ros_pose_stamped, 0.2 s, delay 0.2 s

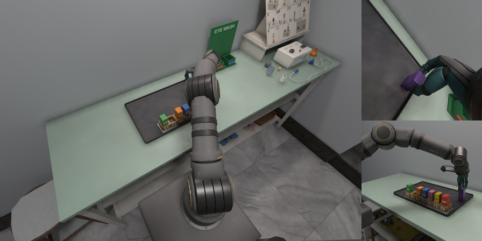R 581 -296 69, 0 0 -100, 99 14 0, 42, tips 13 12 104, 17 66 105, 4 67 105. Base. Camera 3 120 666, 51 -31 -80, -52 -86 0
pose: {position: {x: 0.5812, y: -0.2963, z: 0.0693}, orientation: {x: 0.654, y: 0.756, z: 0.000, w: 0.002}}
gripper: {position: 0.0419}
thumb: {thumb_x: 0.0129, thumb_y: 0.0120, thumb_z: 0.1045}
index: {index_x: 0.0173, index_y: 0.0664, index_z: 0.1053}
middle: {middle_x: 0.0038, middle_y: 0.0667, middle_z: 0.1054}
base: {forward: 0.0000, left: 0.0000, turn_left: 0.000}

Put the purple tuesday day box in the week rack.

pose: {position: {x: 0.5814, y: -0.2960, z: 0.0681}, orientation: {x: 0.654, y: 0.756, z: 0.000, w: 0.002}}
gripper: {position: 0.0309}
thumb: {thumb_x: 0.0129, thumb_y: 0.0170, thumb_z: 0.1045}
index: {index_x: 0.0173, index_y: 0.0605, index_z: 0.1053}
middle: {middle_x: 0.0038, middle_y: 0.0607, middle_z: 0.1054}
base: {forward: -0.0001, left: -0.0001, turn_left: 0.000}
